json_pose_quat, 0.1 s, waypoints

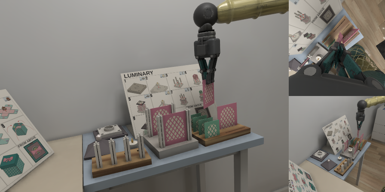R 654 -125 221, 0 0 -100, -89 -46 0, 1. Camera 30 365 335, 92 -33 -20, -36 -93 -10
{"arm": {"position": [0.654, -0.125, 0.221], "rotation": [0.000, 0.853, -0.522, -0.001], "gripper": 0.001}}

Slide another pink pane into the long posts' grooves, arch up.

{"arm": {"position": [0.653, -0.080, 0.238], "rotation": [0.001, 0.936, -0.353, -0.001], "gripper": 0.000}}
